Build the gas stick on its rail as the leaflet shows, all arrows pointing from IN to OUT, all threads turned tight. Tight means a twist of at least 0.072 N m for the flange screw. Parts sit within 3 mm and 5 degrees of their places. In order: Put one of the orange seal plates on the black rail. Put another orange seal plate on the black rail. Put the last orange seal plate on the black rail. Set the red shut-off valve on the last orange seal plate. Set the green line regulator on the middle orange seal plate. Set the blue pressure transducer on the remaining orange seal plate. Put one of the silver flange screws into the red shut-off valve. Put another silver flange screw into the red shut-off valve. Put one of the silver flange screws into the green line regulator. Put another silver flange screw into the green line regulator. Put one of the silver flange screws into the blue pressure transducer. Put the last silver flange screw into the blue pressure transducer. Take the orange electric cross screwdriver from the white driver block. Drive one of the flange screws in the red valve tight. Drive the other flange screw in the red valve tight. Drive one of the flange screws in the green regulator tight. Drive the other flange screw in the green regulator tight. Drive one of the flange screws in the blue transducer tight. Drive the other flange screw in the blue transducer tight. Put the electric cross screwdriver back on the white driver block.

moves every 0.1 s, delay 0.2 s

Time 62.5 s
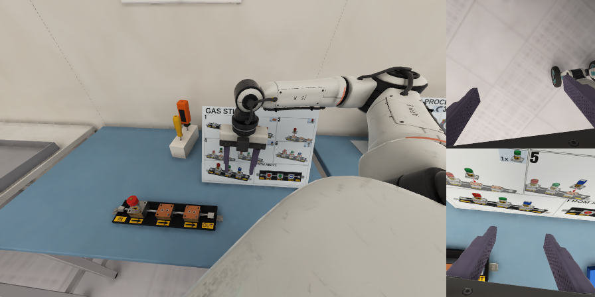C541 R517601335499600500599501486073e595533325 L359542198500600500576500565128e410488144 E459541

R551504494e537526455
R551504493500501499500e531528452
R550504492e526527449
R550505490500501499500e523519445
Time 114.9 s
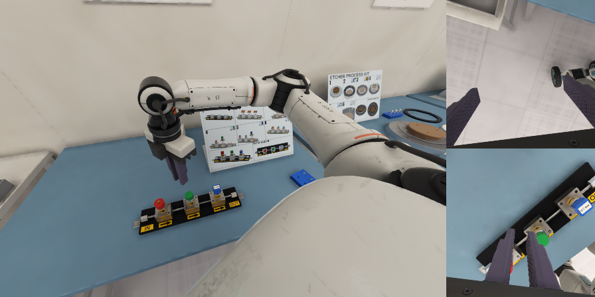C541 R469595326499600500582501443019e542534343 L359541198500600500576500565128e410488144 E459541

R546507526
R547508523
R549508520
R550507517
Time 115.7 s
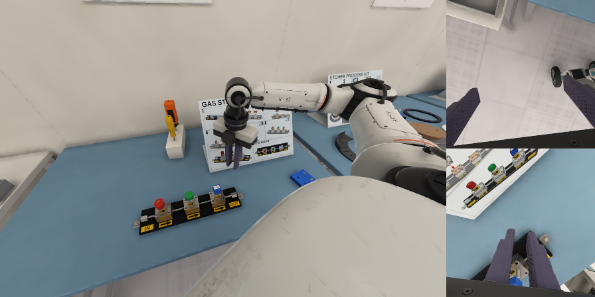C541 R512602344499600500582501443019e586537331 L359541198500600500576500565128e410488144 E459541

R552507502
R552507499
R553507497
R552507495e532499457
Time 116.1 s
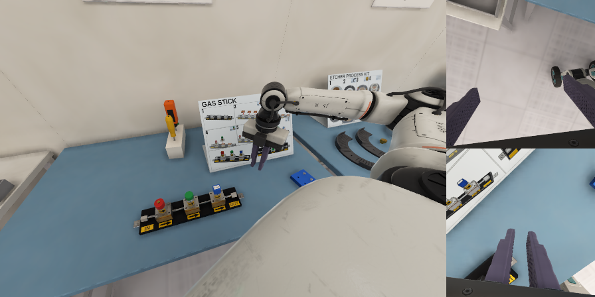C541 R535605344499600500582501443019e605536315 L359541198500600500576500565128e410488144 E459541

R552508493e527501456
R552507491e523498453
R552507489e519498453
R550507488
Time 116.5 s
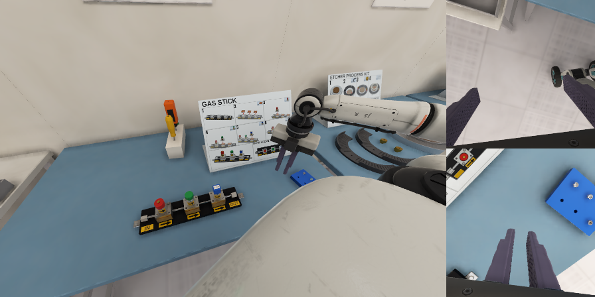C541 R561609340500600500582501443019e617535294 L359541198500600500576500565128e410488144 E459541

R547507488
R543506488
R532504490
R521503493e502501482
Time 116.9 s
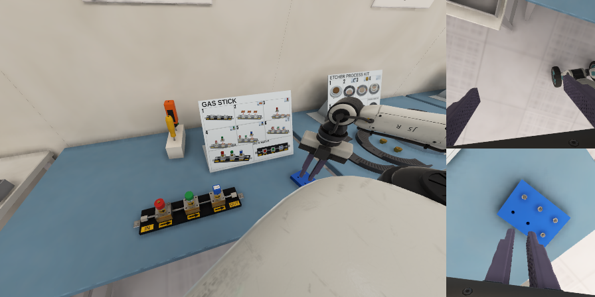C541 R581612335499600500582501443019e622534274 L359542198500600500576500565128e410488144 E459541

R510501497
R503500499
hold
R500500500
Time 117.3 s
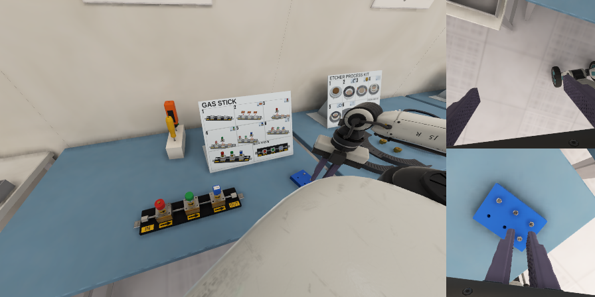C541 R585613333500600500582500443019e623535269 L359542198500600500576500565128e410489144 E459541

R499501499
R496504494
R492509489
R492514489
R495518491
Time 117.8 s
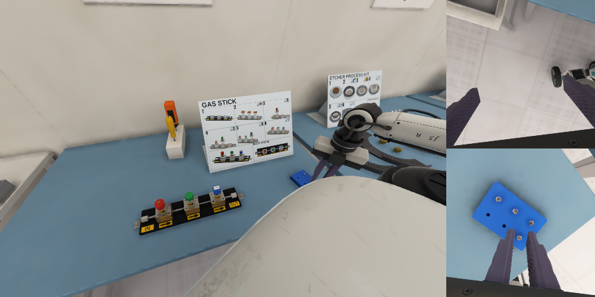C541 R584614332500600500582500443019e623534268 L359542198500600500576500565128e410489144 E459541

R498516495
R499512499e500503502
R500506500e500504500
hold
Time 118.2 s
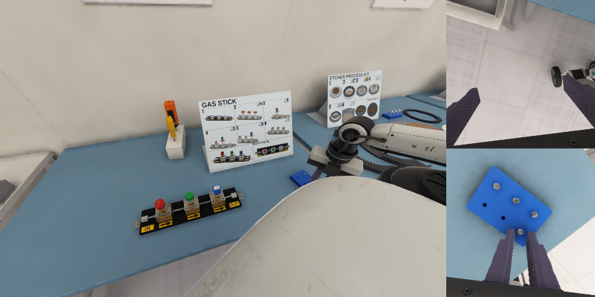C541 R582621328500600500582500443019e623534268 L359542198500600500576500565128e410489144 E459541

hold
R500500500500500500488
hold
hold
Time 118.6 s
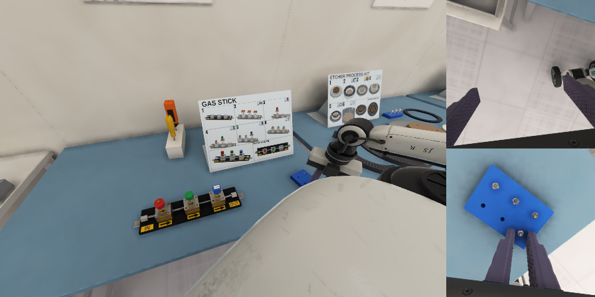C541 R582621328500600500582500443019e623534268 L359541198500600500576500565128e410488144 E459541

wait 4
R500500500500500500497
hold
hold
R500489500
R499476500
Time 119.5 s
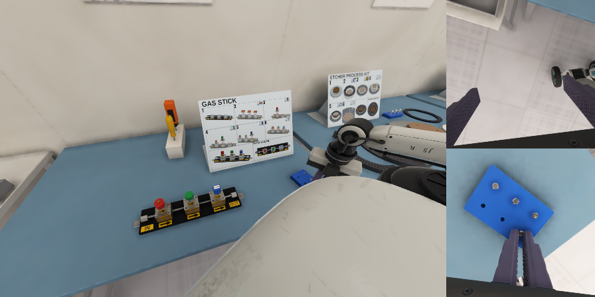C541 R582621328500600500582500443008e623534268 L359541198500600500576500565128e410488144 E459541

R497464501e500497496
R494455501e500499500 Le500498500
R487452503e499498509
R477455505e499499521
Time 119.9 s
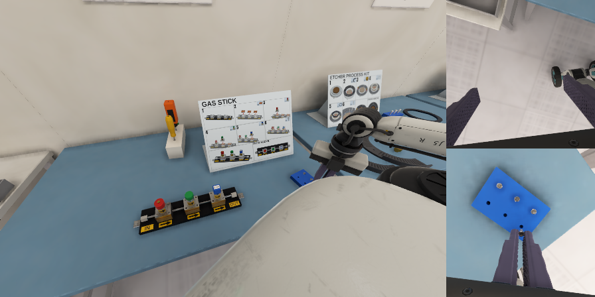C541 R581609329500600500582500443008e623534267 L359542198500600500576500565128e410488144 E459541

R465466507e496498536
R456477509e492500548
R450489510
R447496510
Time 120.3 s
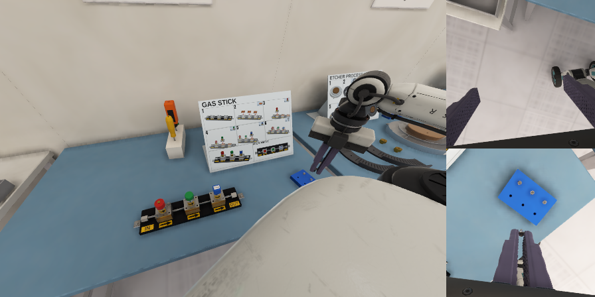C541 R569592331500600501582500443008e621533281 L359542198500600500576500565128e410488145 E459541

R446500507
R446500504
R447500502
R447500499
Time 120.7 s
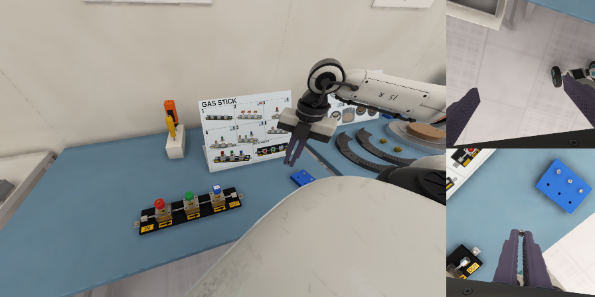C541 R543590335501600500582499443008e611534306 L359541198500600500576500565128e410488144 E459541

R447500496
R447500494
R448501491
R448500488e450502531
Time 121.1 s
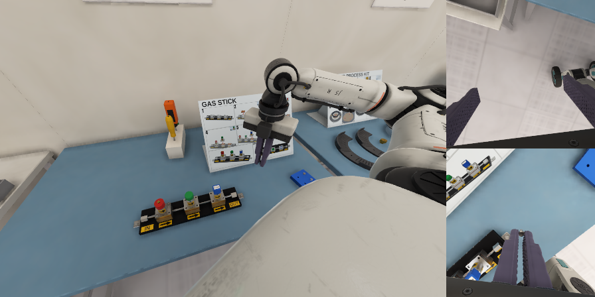C541 R522590335501600500582499443008e592537327 L359541198500600500576500565128e410488144 E459541

R449500485
R450500484
R451501481
R451502480
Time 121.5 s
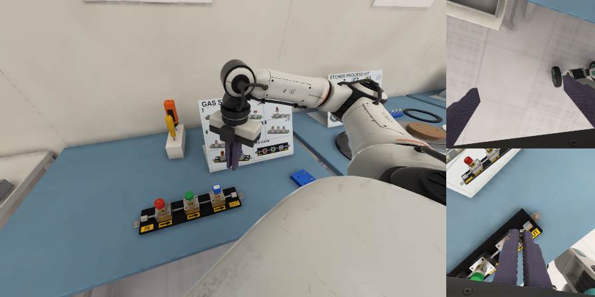C541 R499589329501600500582499443008e569538339 L359541198500600500576500565128e410488145 E459541

R455505481
R461509483
R474513488
R486514494
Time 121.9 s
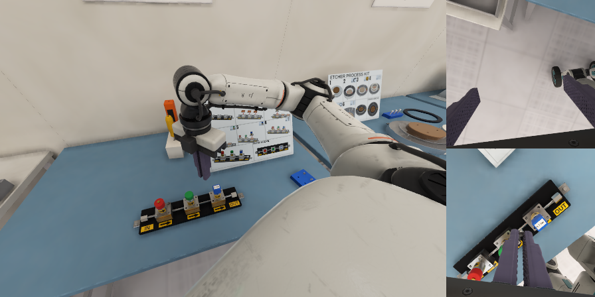C541 R479591321501600500582499443008e546540343 L359541198500600500576500565128e410488145 E459541

R495509498
hold
hold
hold
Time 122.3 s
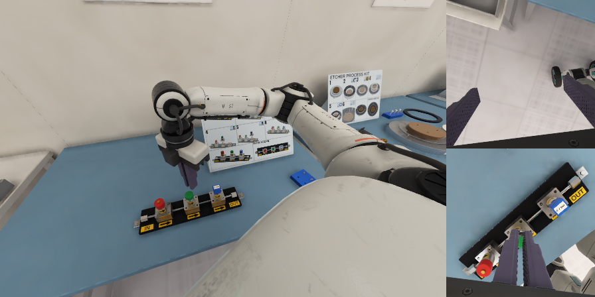C541 R473596319500600500582500443008e542542343 L359541198500600500576500565128e410488144 E459541

R496500493
R490501485
R486503478
R484506476
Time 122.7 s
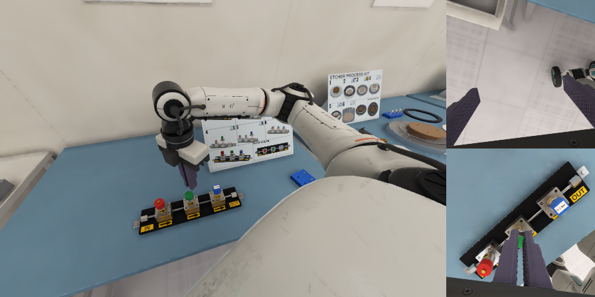C541 R471596316500600500582500443008e539542342 L359541198500600500576500565128e410488144 E459541

R489516483
R496525493
R499527498
R500524500
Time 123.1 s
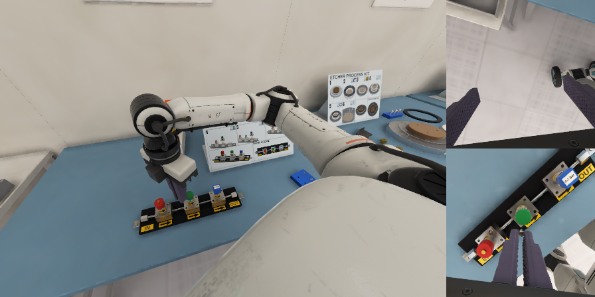C541 R466603308500600500582500443008e533545341 L359541198500600500576500565128e410488145 E459541

R500518500
R500513500
R500510500
R500508501
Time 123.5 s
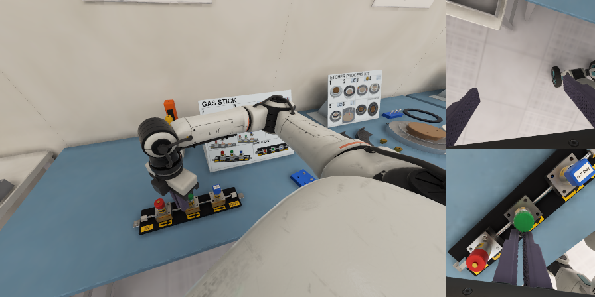C541 R466611308500600500582500443008e533550341 L359541198500600500576500565128e410488145 E459541

hold
R500501500
hold
hold
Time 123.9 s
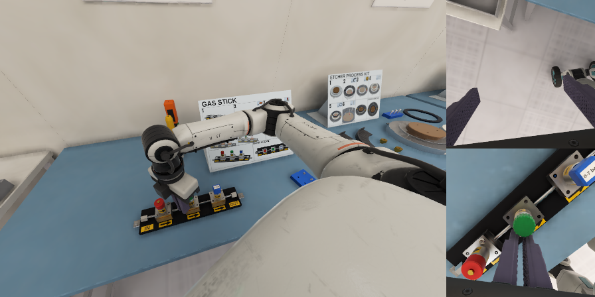C541 R466613308500600500582500443008e534551341 L359541198500600500576500565128e410488145 E459541

R500501500
R500502500500500500511
R500502500
hold
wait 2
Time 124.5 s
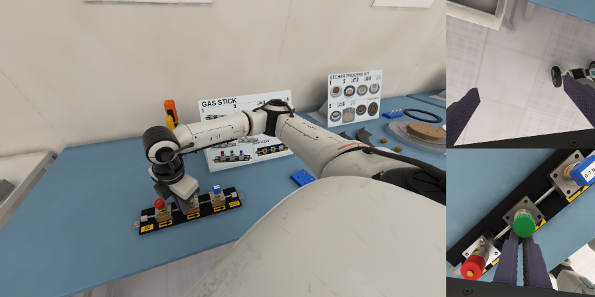C541 R466614308500600500582500443009e534551341 L359541198500600500576500565128e410488145 E459541

hold
R500498500
R500489500
R500478500
R500469500
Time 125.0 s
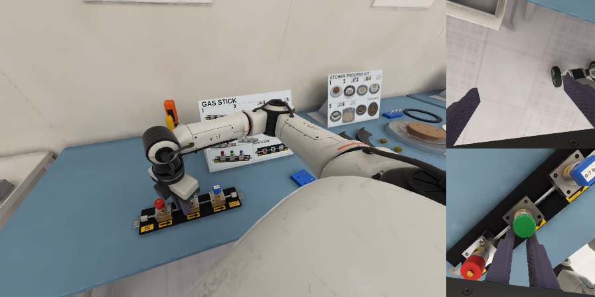C541 R466613308500600500582500443019e533550341 L359541198500600500576500565128e410488144 E459541

R503464502
R515468511
R528477521e533485505
R537490527
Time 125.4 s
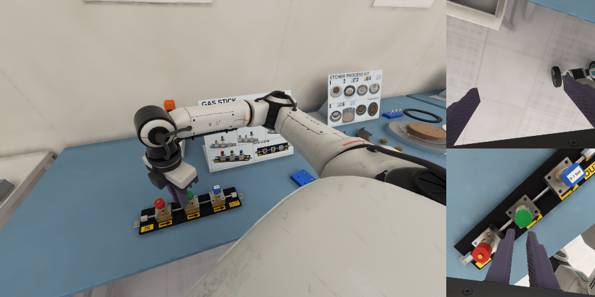C541 R467599309500600500582500443019e536543342 L359541198500600500576500565128e410488145 E459541

R542500530
R544506530
R544508529
R544509527
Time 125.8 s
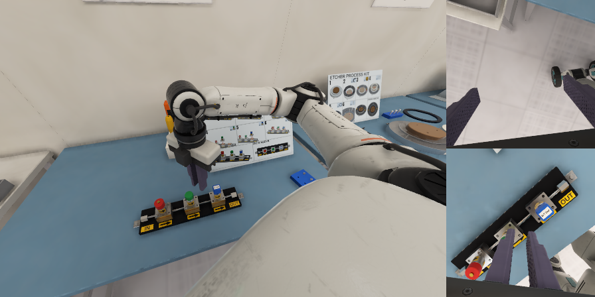C541 R487596323499600500582501443019e559542341 L359541198500600500576500565128e410488144 E459541

R546508526
R547508524
R548508522
R548508520
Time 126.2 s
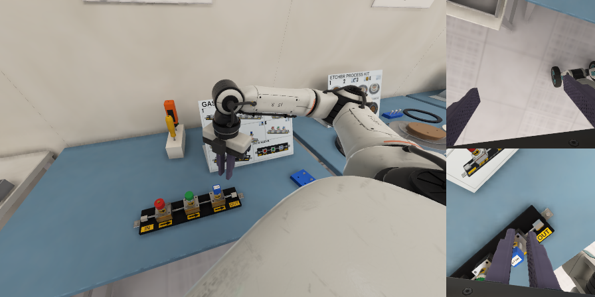C541 R504599333499600500582501443019e582541333 L359541198500600500576500565128e410488144 E459541

R549508518
R550508517
R550508516
R550508514
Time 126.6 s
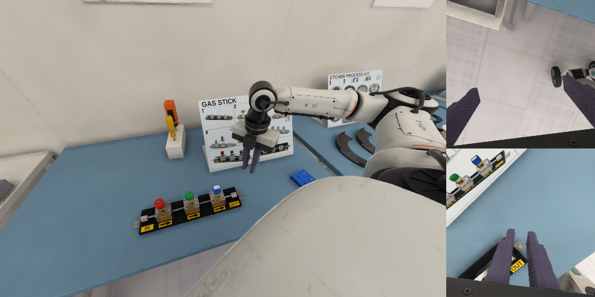C541 R526603341499600500582500443019e601537319 L359541198500600500576500565128e410488144 E459541

R551508513e526491466
R551508512e521491467
R551508511e517490469
R552508509e515491470
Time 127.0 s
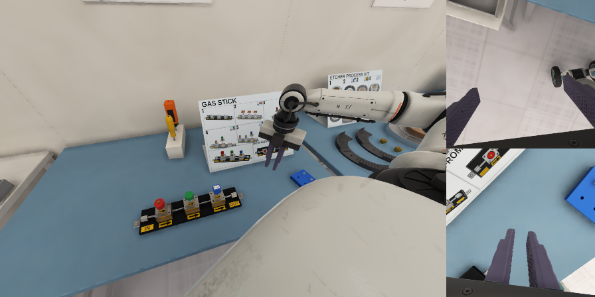C541 R552607348499600500582501443019e612531304 L359541198500600500576500565128e410488144 E459541

R551507509e512492473
R548507507e509493477
R544507505e507496481
R533504505
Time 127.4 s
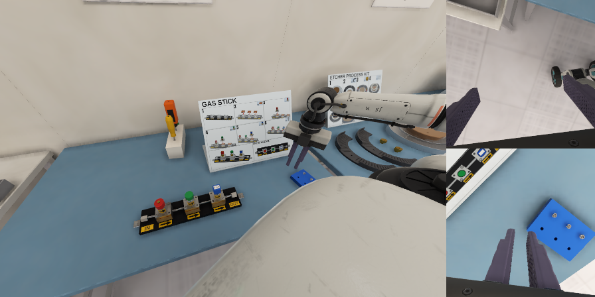C541 R572610351499600500582501443019e618528291 L359541198500600500576500565128e410488144 E459541

R522503503
R511502501
hold
hold
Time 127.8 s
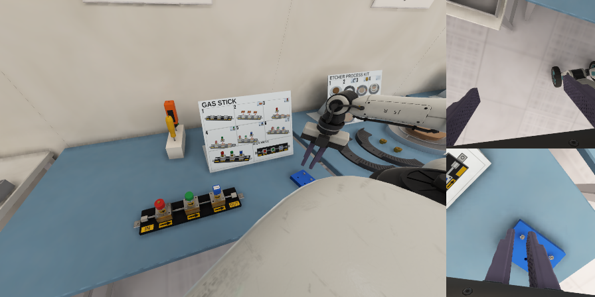C541 R585613352500600500582500443019e619528287 L359542198500600500576500565128e410488144 E459541

R500500500
R500501500
R498506497
R496512495
R496516495
